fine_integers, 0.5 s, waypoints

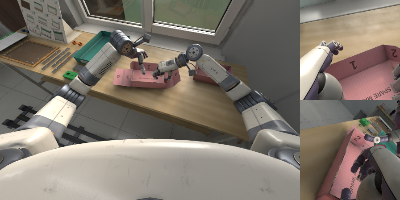R 524 -59 50, 1 24 -97, -1 97 24, 21, tips 19 20 105, 17 69 107, 6 44 74, -10 40 66, -21 39 60. L 597 26 87, -13 -37 -92, -99 4 12, 96, tips 15 36 106, 21 -130 107, 4 -129 109, -12 -130 105, -30 -121 88. Base. Head 0 60. Camera 113 1 517, 50 0 -87, 0 -100 0
52370,-5923,4992,-62,31068,3744,2123,1874,2001,10527,1727,6897,10722,630,4350,7443,-994,4015,6619,-2088,3923,5968,59703,2555,8728,19386,-19795,2483,9600,1533,3625,10639,2132,-13021,10736,408,-12919,10862,-1248,-12962,10520,-3050,-12118,8785,0,0,0,1,10504

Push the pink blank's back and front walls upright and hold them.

52241,-5919,3275,-81,31150,4235,2495,2024,1520,10605,1695,6827,10765,615,4357,7512,-1002,4021,6653,-2134,3922,5902,60207,3004,4676,19042,-19542,1787,9600,1456,3638,10637,2141,-13032,10729,396,-12976,10835,-1209,-13092,10423,-3072,-12563,8366,2,-45,3,-5,10504
